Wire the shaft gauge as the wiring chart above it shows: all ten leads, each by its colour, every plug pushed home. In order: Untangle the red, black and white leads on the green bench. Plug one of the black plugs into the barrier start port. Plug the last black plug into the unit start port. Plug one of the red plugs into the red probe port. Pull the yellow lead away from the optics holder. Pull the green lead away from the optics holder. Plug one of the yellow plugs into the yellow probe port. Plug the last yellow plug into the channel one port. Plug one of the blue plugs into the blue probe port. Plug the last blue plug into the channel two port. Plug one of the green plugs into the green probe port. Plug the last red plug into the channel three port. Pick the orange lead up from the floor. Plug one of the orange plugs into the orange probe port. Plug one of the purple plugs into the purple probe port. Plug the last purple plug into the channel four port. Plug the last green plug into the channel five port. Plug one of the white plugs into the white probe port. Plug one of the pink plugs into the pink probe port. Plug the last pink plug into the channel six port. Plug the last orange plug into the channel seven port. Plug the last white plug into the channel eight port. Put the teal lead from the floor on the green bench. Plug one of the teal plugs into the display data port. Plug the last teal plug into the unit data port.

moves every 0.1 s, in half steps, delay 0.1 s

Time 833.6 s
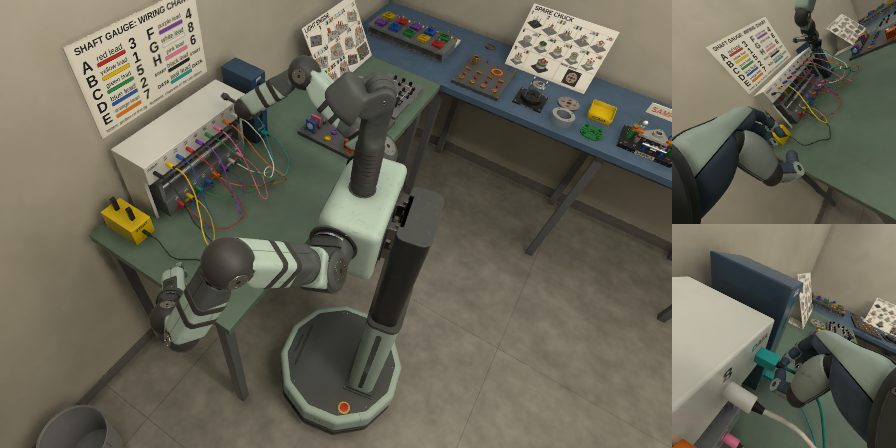C552 R443756573461586533552491585000t513531590i516543592m505538553r491536547e494677519 L429750392509591541541534415013t514479590i514442591m505464563r492466556e470664354

Rt501491502i498513500m500499508
Rt500490502i498513500r500499505
Rt501492501i499511500m500501506r500500505
Rt500497499i499506500m500500504
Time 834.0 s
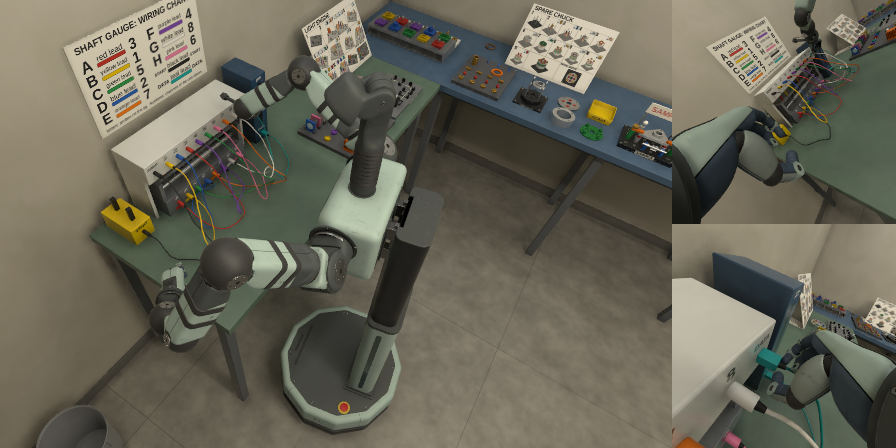C552 R442756573460586533552491585011t514523592i514556591m505537560r492534553e494677519 L429750392509591541541534415013t514479590i514442591m505464563r492466556e470664354

Ri500501500r500500502
Ri500498500
Rm499500501
hold
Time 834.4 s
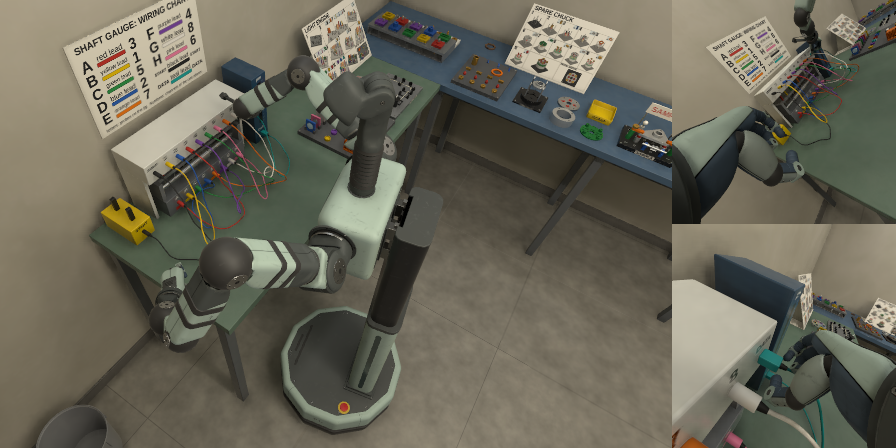C552 R442756573460586533552491585013t514521590i514558591m506536563r492534556e494677519 L429750392509591541541534415013t514479590i514442591m505464563r492466556e470664354

hold
Rm500501500
Re487496473
Re479490451
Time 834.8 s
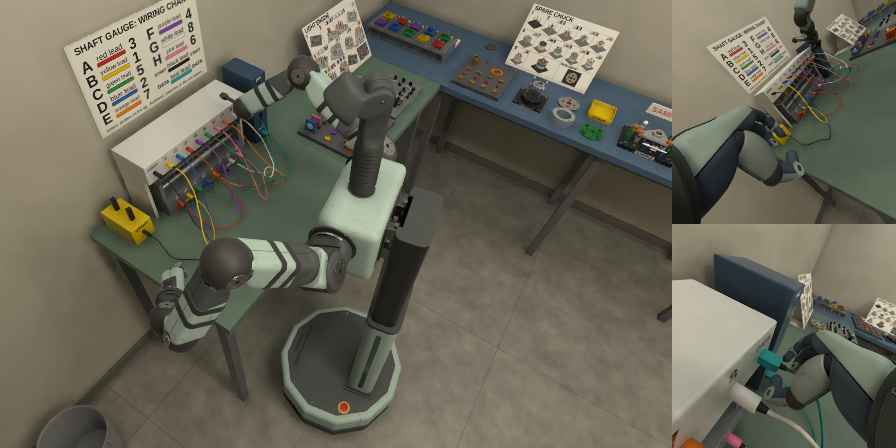C552 R442756573461586533552491585013t514521590i514557591m505536563r492534556e494677519 L429750392509591541541534415013t514479590i514442591m505464563r492466556e470664354

Re477490440
Re477496442
Re477502442
Re476506444
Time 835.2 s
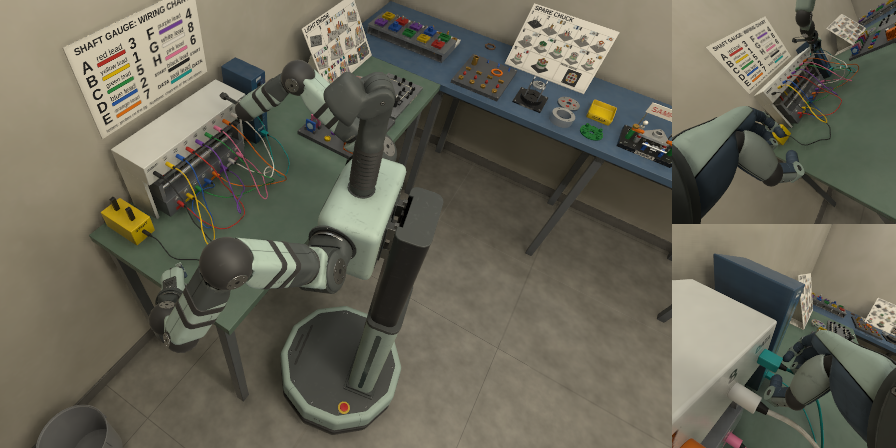C552 R442756573461586534552491585013t514521590i514557591m505537563r492534556e490675505 L429750392509591541541534415013t514479590i514442591m505464563r492466556e470664354

Re478508447
R506492499
R511484498
R519474496
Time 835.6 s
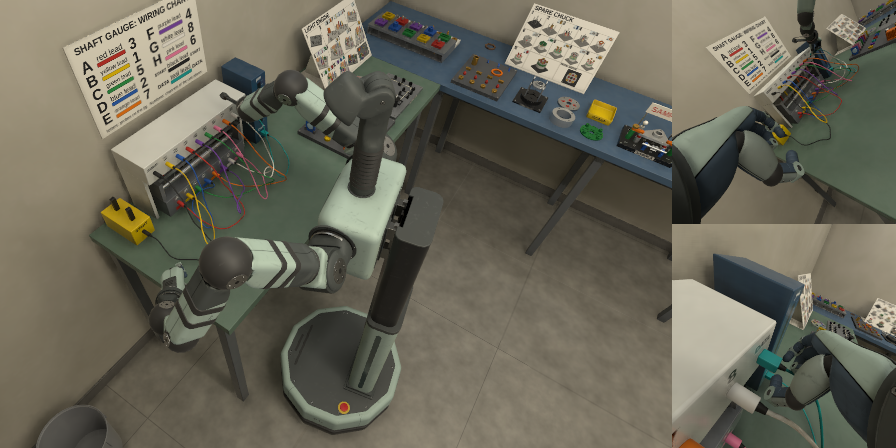C552 R442756573461586534552491585013t514521590i514557591m505537563r492534556e487675498 L429750392509591541541534415013t514479590i514442591m505464563r492466556e470664354

R530470492
R543466486
R554466482
R558470483500494500500e535460478
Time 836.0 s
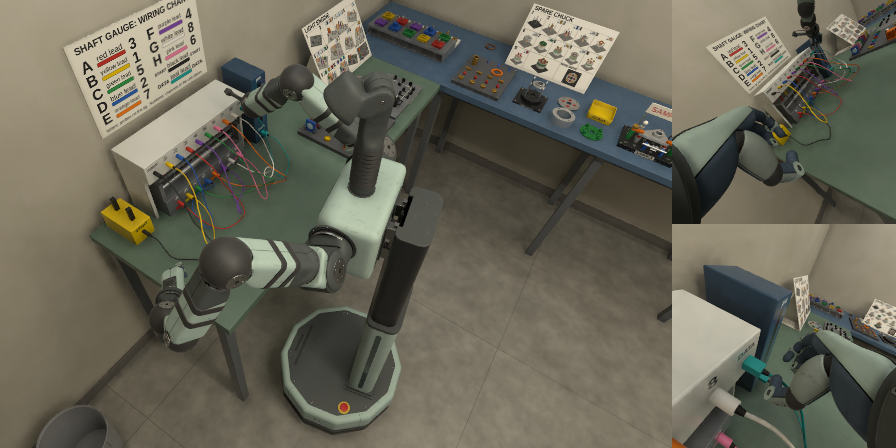C552 R449749570460585534552491585013t514521590i514557591m505537563r492534556e494666495 L429750392509591541541534415013t514479590i514442591m505464563r492466556e470664354

R556476482500486498500e536462481
R548482485501476496500
R540488485501470494500
R535492487501464494500
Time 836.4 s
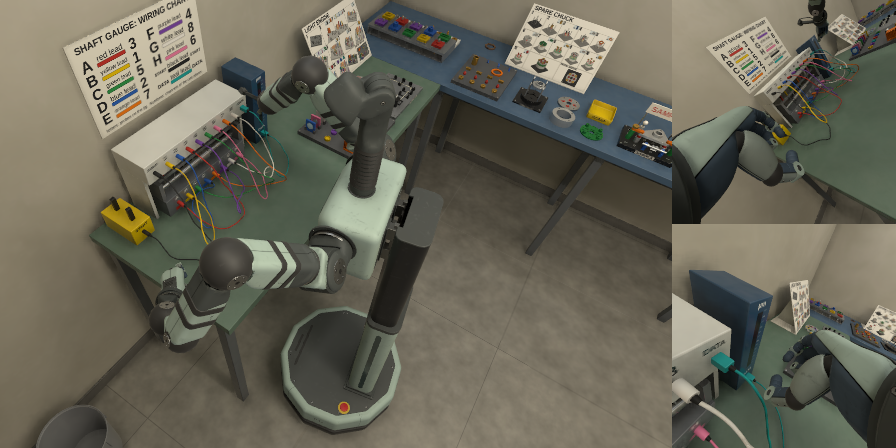C552 R459745567458586530544490589013t514521590i514557591m505537563r492534556e500660492 L429750392509591541541534415013t514479590i514442591m505464563r492466556e470664354

R533492486501462496500
R533492486503462496500
R533492486503462496500
R533492488503462496500
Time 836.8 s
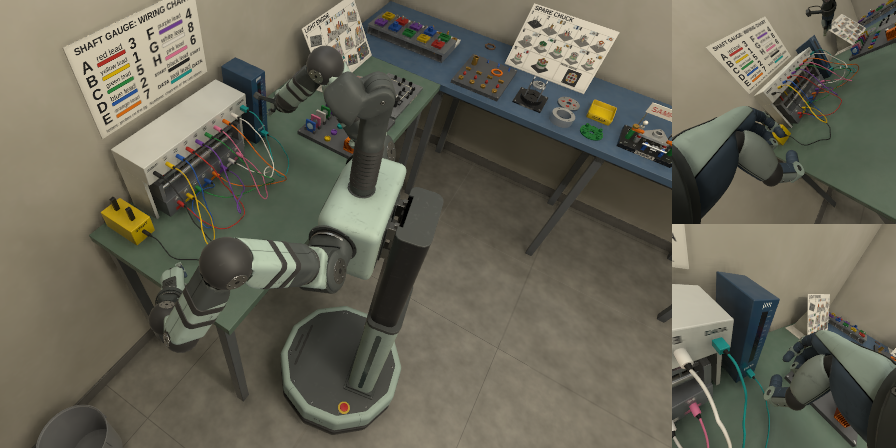C552 R466743563455587519515486598013t514521590i514557591m505537563r492534556e512652495 L429750392509591541541534415013t514479590i514442591m505464563r492466556e470664354

R533492488503460496500
R533492488503460494500
R533492486503462494500e570484536
R531492486505462497500e560488526
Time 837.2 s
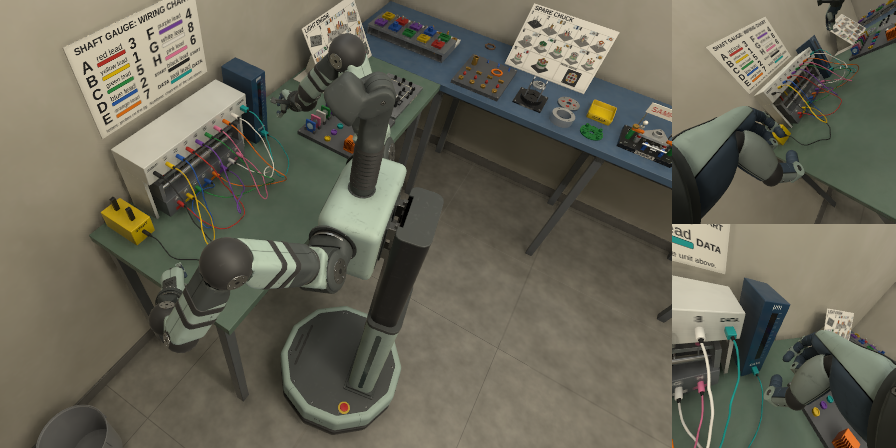C552 R472742560454588508487484598013t514521590i514557591m505537563r492534556e527647502 L429750392509591541541534415013t514479590i514442591m505464563r492466556e470664354

R531492486505460497500e555492521
R531492486505460497500e538496514
R531494486505460497500e520498510
R531492486504462499500e512502513
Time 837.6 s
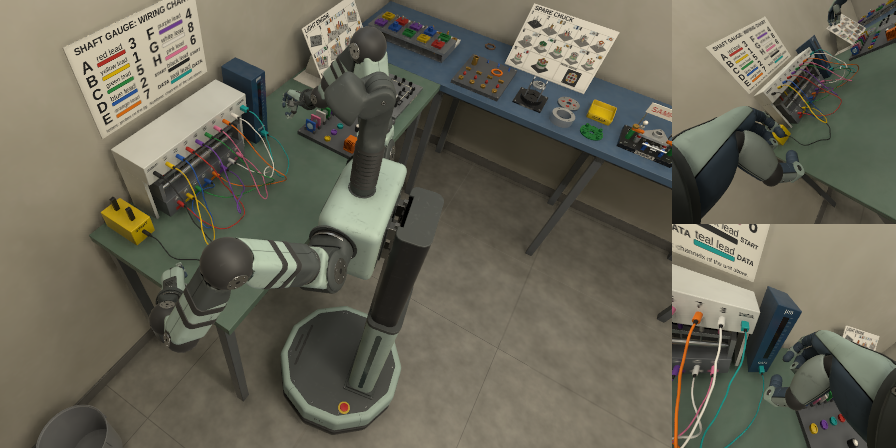C552 R478740557455589499460481590013t514521590i514557591m505537563r492534556e535646505 L429750392509591541541534415013t514479590i514442591m505464563r492466556e470664354

R529492485504460499500e515504519
R523494484506460499500e511506527
R518498483506460501500e500510531
R510506482504460501500e485514534
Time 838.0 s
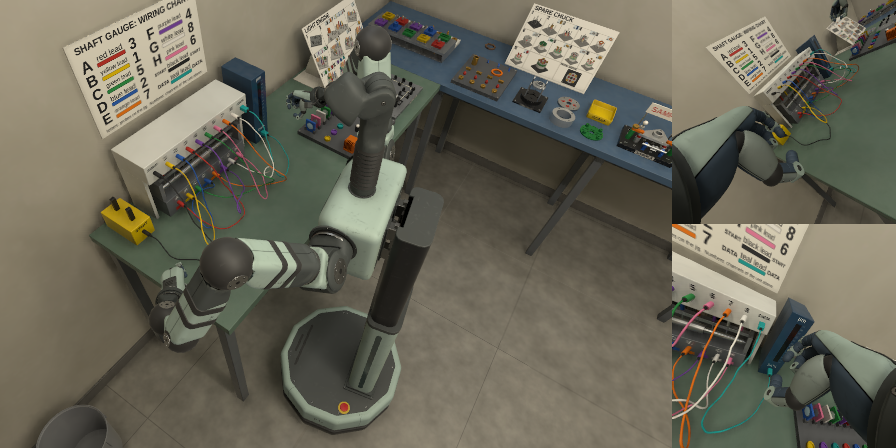C552 R483739554457590491439479577013t514521590i514557591m505537563r492534556e537646508 L429750392509591541541534415013t514479590i514442591m505464563r492466556e470664354

R500510482504460501500e475518534
R496510481506460501500e467520534
R496512481506462501500e461524533
R496512481506462501500e463524534
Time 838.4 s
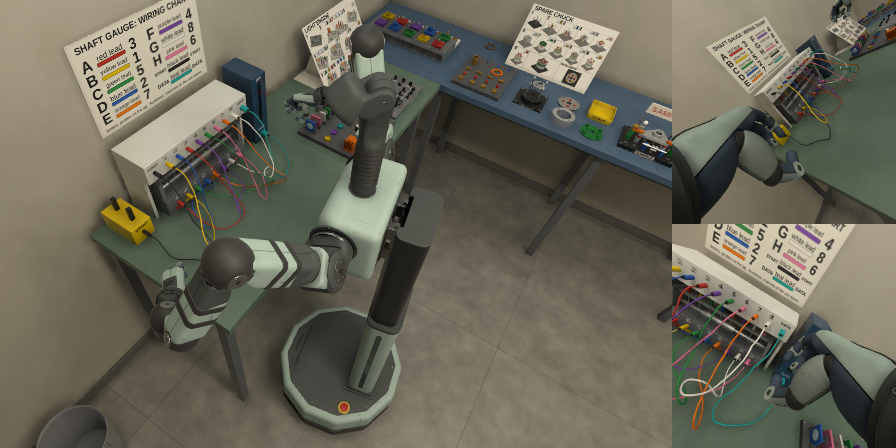C552 R483741549460590483420476556013t514521590i514557591m505537563r492534556e533650515 L429750392509591541541534415013t514479590i514442591m505464563r492466556e470665354

R496512481504462501500e481522535
R496510479504460503500e497520534
R498510479504460503500
R498512481506462503500
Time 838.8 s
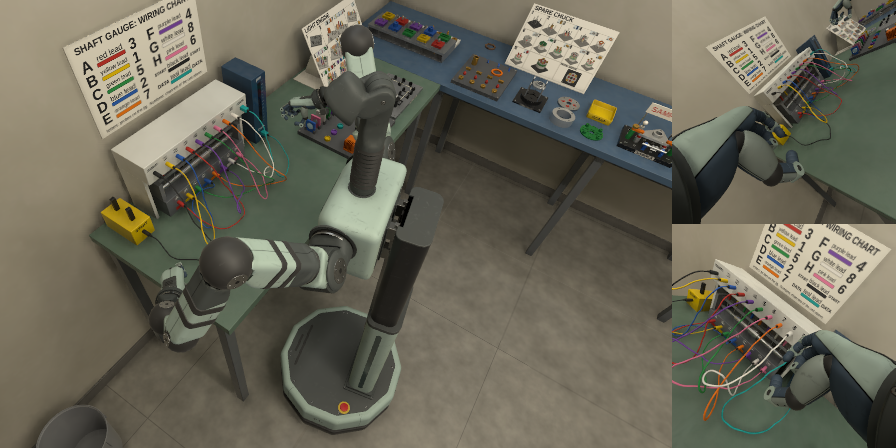C552 R482744545466591475408473527013t514521590i514557591m505537563r492534556e528655523 L429750392509591541541534415013t514479590i514442591m505464563r492466556e470665354

R496512481505462505500
R494512478503462505500
R494510478504462503500e503518527
R496510481504462503500e513516529
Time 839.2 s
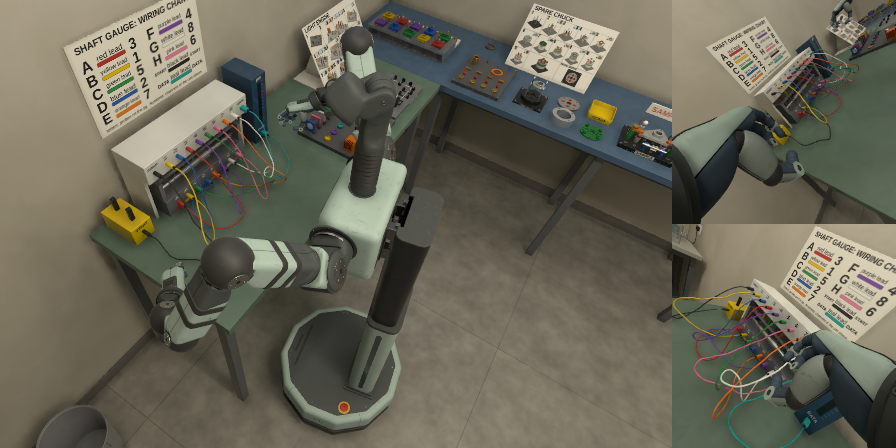C552 R481746540471591469405470500013t514521590i514557591m505537563r492534556e529659529 L429750392509591541541534415013t514479590i514442591m505464563r492466556e470664354

R496510481503460505500e509520528
R496510479503462507500
R496510479503464505500
R495508483501470504500e498518520
